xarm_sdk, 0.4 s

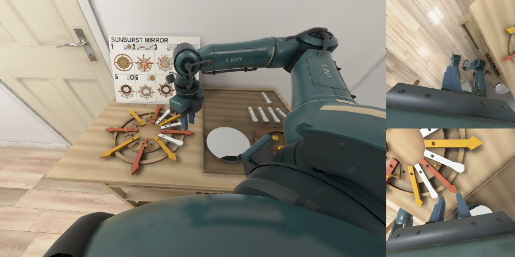R 368 -236 875, 1 0 -100, 30 -96 0, 28. L 328 247 975, -1 -1 -100, -3 -100 1, 0. Base. Head -37 46. Camera 93 -49 1190, 56 -42 -72, -61 -80 0
right.set_servo_cartesian([367.9, -235.9, 875.5, 179.9, -0.5, 17.2])
right.set_gripper_position(214)
left.set_servo_cartesian([328.1, 246.8, 975.2, 179.2, 0.8, -1.5])
left.set_gripper_position(0)
base.move(0.0, 0.0, 0.0)
head.move(-37.3, 45.8)

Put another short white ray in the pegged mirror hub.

right.set_servo_cartesian([338.8, -351.4, 874.8, 180.1, 0.1, -6.7])
left.set_servo_cartesian([328.1, 246.9, 975.2, 179.3, 0.8, -1.5])
left.set_gripper_position(3)
base.move(-0.1, 0.2, 0.0)
